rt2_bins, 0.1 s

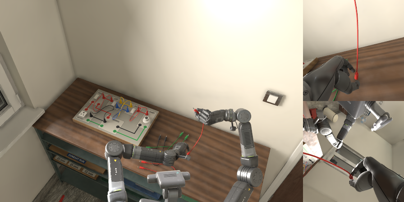R 564 -64 1267, 49 87 -9, -87 49 0, 1, tips 12 35 124, 17 56 125, 6 45 63, -10 43 56, -22 42 51. L 562 -55 875, 22 -43 -87, -97 3 -26, 17, tips 15 -25 124, 15 -70 125, 6 -43 74, -9 -40 66, -21 -39 59. Base. Camera -405 0 2364, 67 12 -74, 20 -98 2

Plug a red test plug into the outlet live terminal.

0 128 128 128 128 128 128 255 128 128 128 128 129 129 128 128 128 128 128 128 128 128 128 128 128 128 128 128 128 225 128 130 129 128 126 129 128 128 129 127 128 129 128 128 129 128 128 128
